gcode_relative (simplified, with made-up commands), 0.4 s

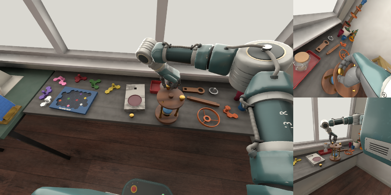R 561 -21 197, 1 0 -100, 9 -100 0, 18, tips 12 30 124, 23 64 125, 6 64 125, -10 42 56, -22 42 51. Base. Camera 127 11 660, 59 11 -80, 18 -98 0

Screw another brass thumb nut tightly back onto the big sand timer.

G91 G1 X0.2 Y-0.8 Z1.1 A0.0 B0.1 C0.9 S16.1
M100 (thumb) -5.2 -9.4 2.5
M100 (index) 0.7 4.4 2.0
M100 (middle) 0.7 6.1 2.5
